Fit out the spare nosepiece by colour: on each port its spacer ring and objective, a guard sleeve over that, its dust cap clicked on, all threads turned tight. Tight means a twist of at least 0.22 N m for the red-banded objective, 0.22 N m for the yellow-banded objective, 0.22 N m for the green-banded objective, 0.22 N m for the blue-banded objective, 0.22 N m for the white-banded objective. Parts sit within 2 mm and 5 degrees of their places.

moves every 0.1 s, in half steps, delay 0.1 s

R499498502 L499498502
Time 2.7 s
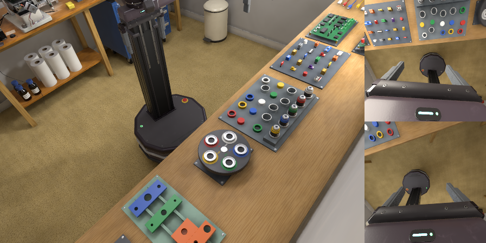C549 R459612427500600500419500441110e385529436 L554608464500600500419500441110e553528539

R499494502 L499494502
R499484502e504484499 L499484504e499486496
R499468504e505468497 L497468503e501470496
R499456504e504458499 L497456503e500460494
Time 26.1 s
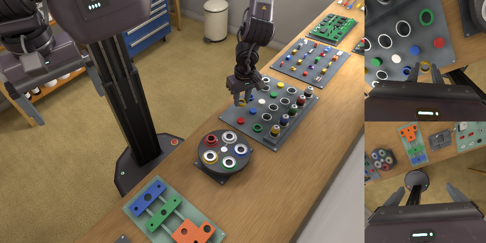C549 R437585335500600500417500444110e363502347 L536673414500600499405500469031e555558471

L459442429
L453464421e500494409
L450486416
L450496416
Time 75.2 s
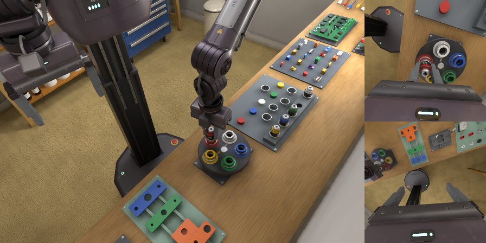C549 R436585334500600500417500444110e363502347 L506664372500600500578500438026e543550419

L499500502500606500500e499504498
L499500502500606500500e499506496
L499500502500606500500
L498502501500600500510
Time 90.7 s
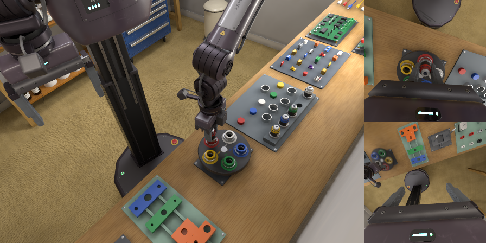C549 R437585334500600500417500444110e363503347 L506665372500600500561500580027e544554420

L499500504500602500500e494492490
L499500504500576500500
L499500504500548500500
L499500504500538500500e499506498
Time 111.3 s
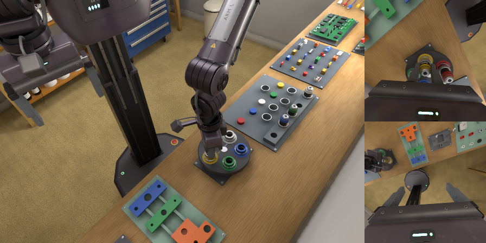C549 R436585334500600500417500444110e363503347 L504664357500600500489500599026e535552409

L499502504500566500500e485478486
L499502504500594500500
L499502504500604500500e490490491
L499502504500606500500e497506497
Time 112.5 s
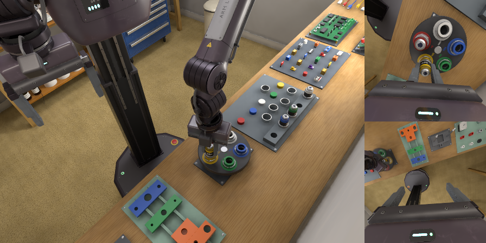C549 R436585334500600500417500444110e363503347 L504664357500600500589500455026e533547407

L499500504500608500500e497504497
L501500504500608500500e500508500
L499500504500606500500
L501502504500600500510
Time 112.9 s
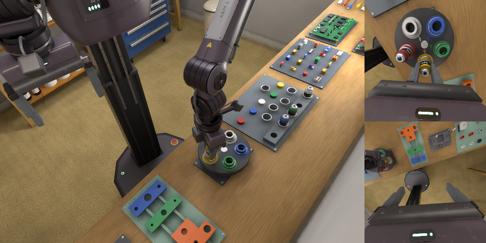C549 R436585334500600500417500444110e363503347 L504664357500600500527500404026e533547407

L501502504500566500500
L501502504500528500500
L499500502500510500500
L501498502500508500500
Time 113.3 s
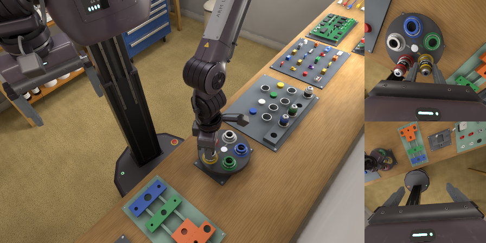C549 R436585334500600500417500444110e363503347 L503665357500600500476500403036e531544406

L501498502498508499500
L499498504498508499500
hold
hold
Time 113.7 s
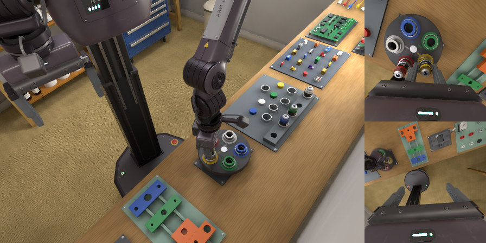C549 R436585334500600500417500444110e363503347 L504665357500600500470500405036e531544405

hold
L502498501500468500500
L501498502500434500500
L501500504500412500500
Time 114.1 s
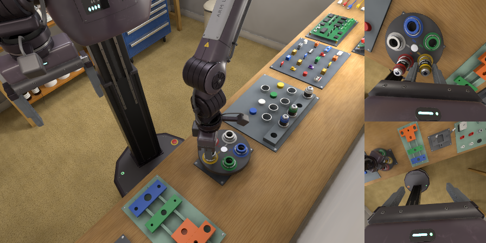C549 R436585334500600500417500444110e363503347 L504665357500600500486500401036e531544406

L501500504500400500500
L499500502500394500500
L499498502500394500500
L499498502500394500500
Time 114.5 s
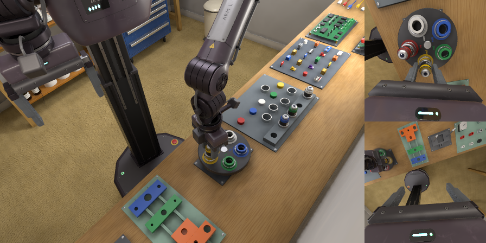C549 R436585334500600500417500444110e363503347 L503665357500600500559500419036e535551409

L501500502498394499500
L499500504498394499500
L499498504500394500500
L499498502500394500500
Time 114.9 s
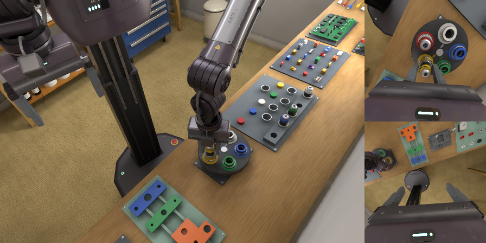C549 R436585334500600500417500444110e363503347 L504665357500600500599500489036e537559412

L501500502500392500500e500524506
L501500502500394500500
L499498502500394500500
L499498504500394500500
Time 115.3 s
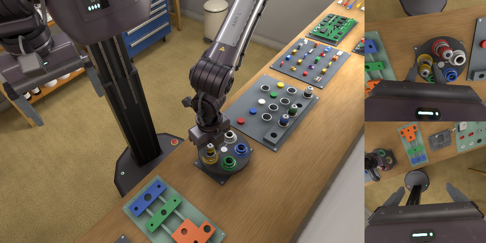C549 R436585334500600500417500444110e363503347 L504665357500600500576500565036e538564415

L499498502498394499500
L499500502498394499500e498512501
L501500502500394500500e495504495
L499498502500394500500e497498495
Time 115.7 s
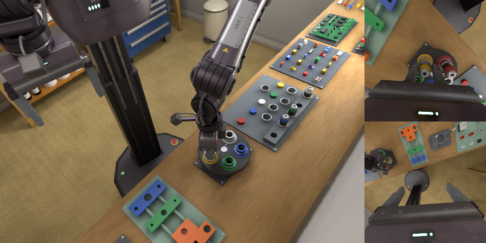C549 R436585334500600500417500444110e363503347 L504665357500600500504500600036e538569417

L499498504500392500500e499498498
L499498502500392500500e497500497
L499500504500394500500e497504497
L499500502500394500500e497502497
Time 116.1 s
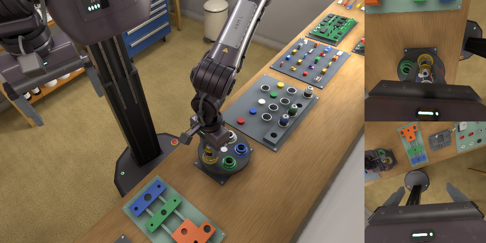C549 R436585334500600500417500444110e363503347 L504665357500600500429500570036e538569416

L499498502500394500500e497502497
L499498502500392500500e497502497
L499498504500392500500e500500500
L499498502498394499500
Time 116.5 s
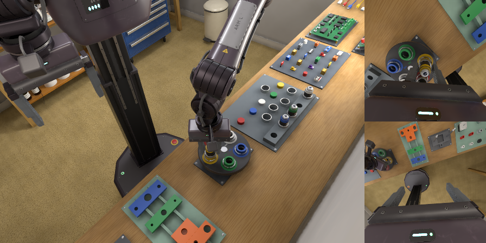C549 R436585334500600500417500444110e363503347 L504665357500600501400500495036e538570416

L501498502498400499463
L501500504499428502500
L499500502499460502500
L499500502500482500500
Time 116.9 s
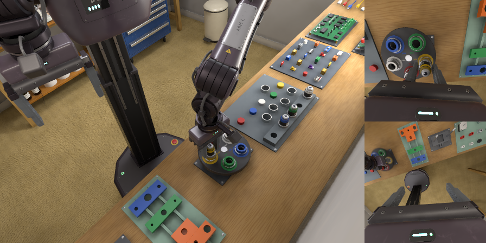C549 R436585334500600500417500444110e363503347 L504665357500600500422500437036e538573418

L499498502
hold
hold
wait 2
L499498504500532500500e498486491
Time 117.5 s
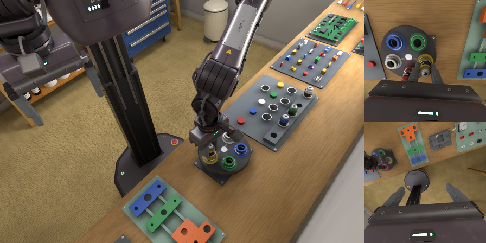C549 R436585334500600500417500444110e363503347 L504665357500600500425500433027e538574418

L499498504500566500500
L499498504500588500500
L499498504500602500500
L499498504500606500500e496476484
